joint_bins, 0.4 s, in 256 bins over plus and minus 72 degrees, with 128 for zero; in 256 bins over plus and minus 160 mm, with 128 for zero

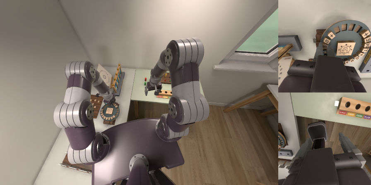R joints 4 7 34 114 0 25 -4, 358 -208 1008, 0 0 -100, 0 -100 0, 94. L joints -9 39 27 104 0 9 -114, 397 137 880, 0 0 -100, -84 54 0, 16. Torso joints 786. Base. Camera 8 -16 1647, 50 -12 -86, -23 -97 0

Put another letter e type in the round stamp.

128 128 128 128 128 128 128 255 128 128 128 128 128 128 128 84 128 128 128 128
